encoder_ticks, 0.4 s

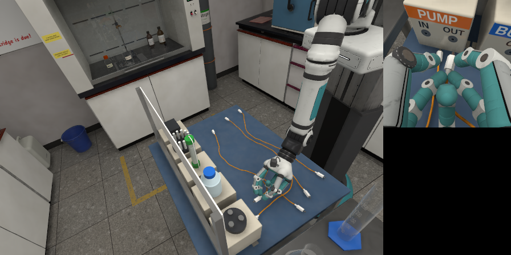R joints -39 72 100 11 -47 141, 582 383 77, 71 40 -58, -11 -75 -66, 22, tips 0 -28 146, 27 -9 147, 5 7 147, 12 -17 93, -7 -3 147. Torso joints 928. Base. Camera 799 718 775, -4 -75 -66, -96 20 -18
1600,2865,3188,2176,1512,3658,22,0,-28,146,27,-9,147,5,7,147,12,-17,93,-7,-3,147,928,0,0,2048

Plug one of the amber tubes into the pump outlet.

1606,2916,3115,2159,1509,3669,8,0,-28,146,27,-9,147,-2,1,143,12,-17,93,-1,1,143,928,0,0,2048
